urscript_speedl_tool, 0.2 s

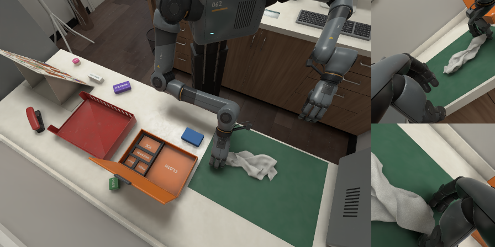R 117 783 223, 1 100 -1, -30 -1 -95, 54, tips 17 12 124, 27 82 125, 6 82 124, -16 82 121. L 452 652 366, -12 97 -23, 44 26 86, 36, tips 17 -21 123, 26 -73 125, 6 -73 125, -15 -73 121. Base. Camera 800, -5 89 45, 100 5 0

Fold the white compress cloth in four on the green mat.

speedl(in_tool([0.022, 0.004, -0.006, 0.00, 0.00, 0.00]), a=5) # right
rq_move(110) # right
set_thumb([0.000, 0.000, 0.000]) # right
set_index([0.000, 0.000, 0.000]) # right
set_middle([0.000, -0.006, -0.001]) # right
set_ring([0.000, 0.000, 0.000]) # right
speedl(in_tool([0.000, 0.000, 0.000, 0.00, 0.00, 0.00]), a=5) # left
rq_move(159) # left
set_thumb([0.000, 0.000, 0.000]) # left
set_index([0.000, 0.000, 0.000]) # left
set_middle([0.000, 0.000, 0.000]) # left
set_ring([0.000, 0.000, 0.000]) # left
set_base([0.000, 0.000, 0.00])
